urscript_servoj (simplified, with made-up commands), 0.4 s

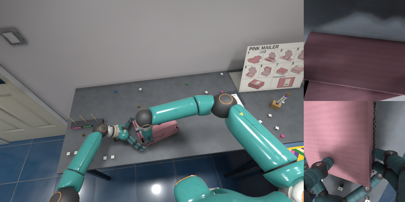R joints 95 23 -79 84 79 -82 -100, 472 60 104, 15 1 -99, -99 -1 -15, 61, tips 0 -43 145, 12 36 147, -12 36 147. L joints 61 47 -58 72 118 -61 -161, 513 91 37, -8 -75 -66, 99 -2 -10, 126, tips 0 102 126, 12 -102 129, -12 -102 129. Torso joints 477. Base. Camera 166 102 848, 54 -16 -83, -35 -93 -5
right: servoj([1.6630, 0.3965, -1.3772, 1.4604, 1.3826, -1.4260, -1.7371])
right: rq_move(131)
right: set_thumb([0.000, -0.043, 0.145])
right: set_index([0.012, 0.036, 0.147])
right: set_middle([-0.012, 0.036, 0.147])
left: servoj([1.0688, 0.8177, -1.0116, 1.2612, 2.0649, -1.0731, -2.8061])
left: rq_move(0)
left: set_thumb([0.000, 0.102, 0.126])
left: set_index([0.012, -0.102, 0.129])
left: set_middle([-0.012, -0.102, 0.129])
set_torso([0.477])
set_base([0.000, 0.000, 0.0000])

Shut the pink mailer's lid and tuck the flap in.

right: servoj([1.6355, 0.3420, -1.3353, 1.2806, 1.5382, -1.4947, -1.8918])
right: rq_move(157)
right: set_thumb([0.000, -0.033, 0.144])
right: set_index([0.012, 0.030, 0.146])
right: set_middle([-0.012, 0.031, 0.146])
left: servoj([1.0694, 0.8183, -1.0112, 1.2623, 2.0649, -1.0730, -2.8054])
left: set_thumb([0.000, 0.102, 0.125])
